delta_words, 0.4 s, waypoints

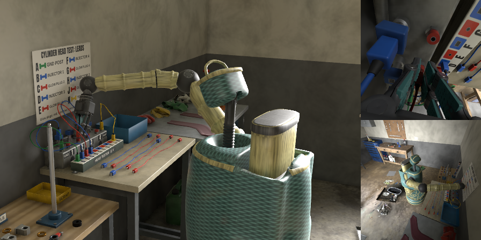R -457 636 1996, -11 89 -45, 93 -8 -37, 13. Base. Camera 1561, 1 27 96, 100 -2 0

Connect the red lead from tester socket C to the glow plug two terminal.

R right 2 down 13 tipaway 3 tipleft 4 close 13 B500500500
